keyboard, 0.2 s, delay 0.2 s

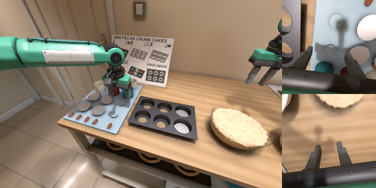R 471 241 390, 0 100 0, -95 0 30, 36. L -102 346 412, 0 100 0, -95 0 30, 74. Base. Head -1 38. Camera 1254, 0 62 79, 100 0 0

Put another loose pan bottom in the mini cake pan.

L> a32 f5 w15
